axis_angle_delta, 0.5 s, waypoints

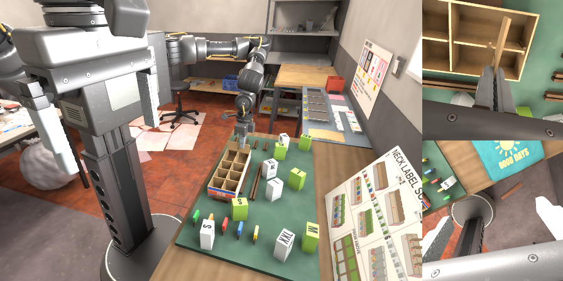R 520 -362 513, 0 0 -100, 0 -100 0, 110. L 411 290 116, 0 1 -100, -13 99 1, 2. Base. Camera 746 -505 648, -46 73 -51, 85 52 -1

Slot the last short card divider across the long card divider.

right position: 0.0 0.1 0.0
left position: -0.2 -0.8 -0.2; rotation: -0.07 0.04 1.00 4.8; gripper: 0.0
base: 0.0 0.0 0.0
